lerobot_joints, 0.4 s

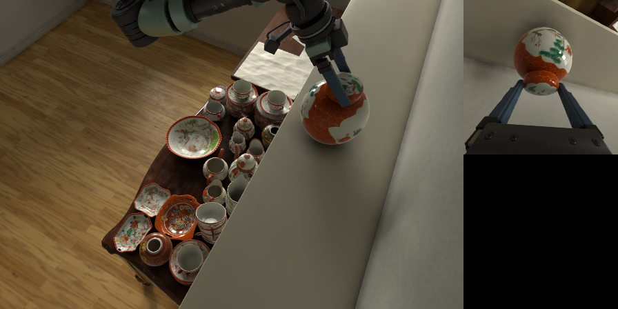R joints 59 97 -65 76 89 -78 4, 645 -138 738, 59 16 -79, -27 96 0, 71. Torso joints 989. Camera 641 -655 1191, -22 49 -84, 89 46 4
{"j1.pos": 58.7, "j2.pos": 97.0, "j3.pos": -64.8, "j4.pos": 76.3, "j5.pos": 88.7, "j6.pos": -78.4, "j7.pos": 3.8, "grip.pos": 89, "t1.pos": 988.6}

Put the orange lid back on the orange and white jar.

{"j1.pos": 58.9, "j2.pos": 96.0, "j3.pos": -65.2, "j4.pos": 77.2, "j5.pos": 88.0, "j6.pos": -77.9, "j7.pos": 4.0, "grip.pos": 73, "t1.pos": 988.6}
